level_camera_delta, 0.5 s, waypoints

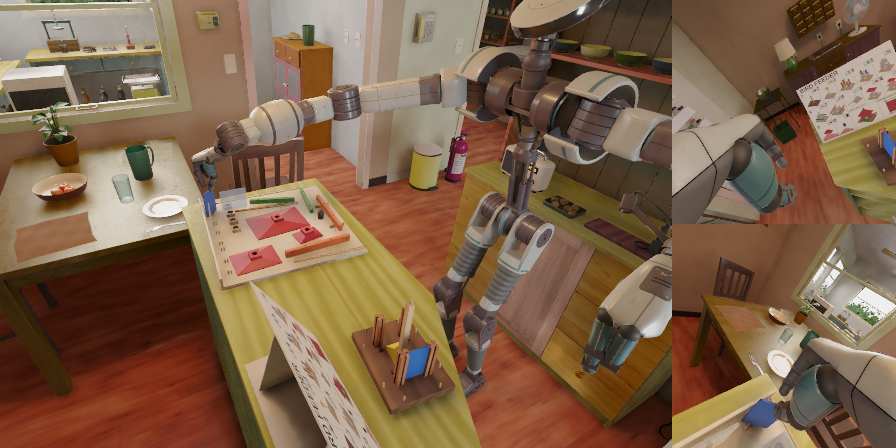R -457 687 1247, -10 99 7, -84 -12 52, 2, tips 22 42 154, 24 75 155, 9 54 92. L 406 474 364, 0 100 0, 77 0 63, 15, tips 21 -33 153, 23 -83 155, 8 -54 93. Base. Camera 822, 1 56 83, 100 -2 0

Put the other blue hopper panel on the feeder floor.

R500529500500499500499t500500499i500499500m500500500 L500500500500500500499t500500500i500501500m500500500 B500499500
